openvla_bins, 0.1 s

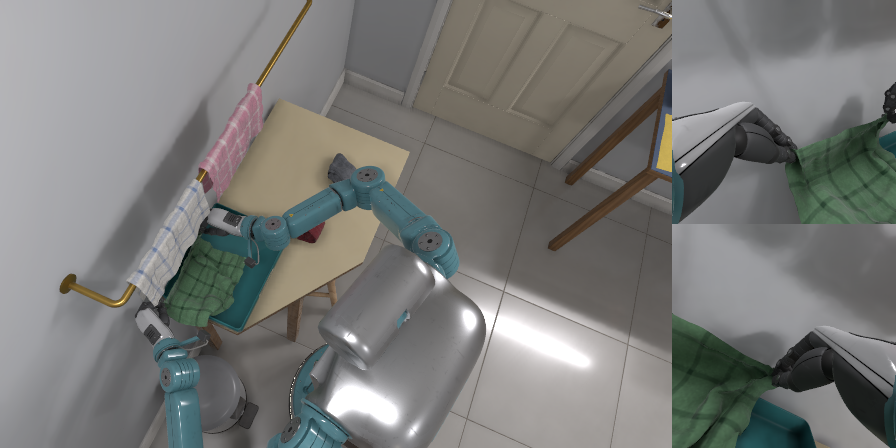R -356 15 1379, -66 24 71, -66 -64 -40, 0, tips 14 40 125, 22 50 125, 5 52 125. L -444 202 1281, -13 -33 93, 78 55 30, 0, tips 12 -41 126, 22 -48 125, 4 -49 126. Base. Camera 2213, 10 -40 -91

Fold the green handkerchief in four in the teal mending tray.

128 128 128 128 128 128 0 128 128 128 128 128 128 128 128 128 128 128 128 128 128 128 0 128 128 128 128 128 128 128 128 128 128 128 128
